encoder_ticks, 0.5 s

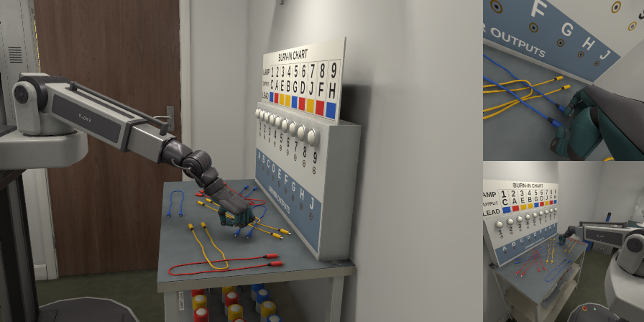R joints 35 71 90 11 -35 -8, 609 -336 22, 6 8 -100, 85 -52 1, 7, tips 17 29 104, 18 66 105, 6 37 87, -9 32 78, -18 32 71. Torso joints 700. Base. Camera 357 -1294 469, 26 94 -23, 97 -26 2
2441,2861,90,2174,1655,1954,7,17,29,104,18,66,105,6,37,87,-9,32,78,-18,32,71,700,0,0,2048

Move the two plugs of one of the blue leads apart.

2438,2850,96,2171,1662,1956,7,17,30,104,17,67,105,5,36,87,-9,32,77,-18,33,71,700,0,0,2048
